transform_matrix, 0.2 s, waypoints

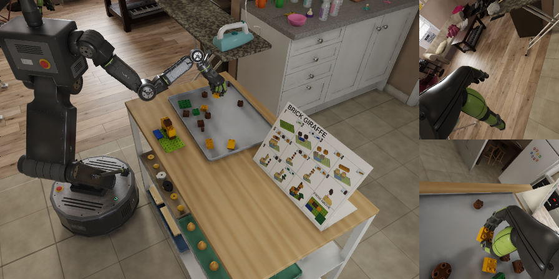R 244 -736 80, -2 0 -100, -22 -97 1, 26, tips 15 27 124, 24 68 125, 7 68 125, -10 40 60, -21 40 54. L 445 258 335, 0 0 -100, -100 0 0, 96, tips 15 12 123, 21 -106 124, 4 -106 125, -13 -107 122, -28 -104 102. Base. Camera -1135 -978 1070, 71 15 -69, 20 -98 0
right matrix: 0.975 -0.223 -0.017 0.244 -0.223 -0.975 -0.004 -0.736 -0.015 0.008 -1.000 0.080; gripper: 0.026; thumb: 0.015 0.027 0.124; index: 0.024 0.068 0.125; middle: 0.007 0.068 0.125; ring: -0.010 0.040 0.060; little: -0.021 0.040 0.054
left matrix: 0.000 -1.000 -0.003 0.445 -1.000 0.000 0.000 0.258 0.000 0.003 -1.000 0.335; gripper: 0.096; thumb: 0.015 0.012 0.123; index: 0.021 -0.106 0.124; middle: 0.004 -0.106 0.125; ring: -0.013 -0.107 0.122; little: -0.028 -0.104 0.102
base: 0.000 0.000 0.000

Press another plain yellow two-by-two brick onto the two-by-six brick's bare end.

right matrix: 0.998 -0.059 -0.008 0.191 -0.059 -0.998 -0.004 -0.708 -0.008 0.004 -1.000 0.106; gripper: 0.011; thumb: 0.018 0.058 0.112; index: 0.022 0.051 0.120; middle: 0.006 0.052 0.119; ring: -0.010 0.040 0.058; little: -0.021 0.040 0.053
left matrix: 0.000 -1.000 -0.002 0.444 -1.000 0.000 0.000 0.258 0.000 0.002 -1.000 0.335
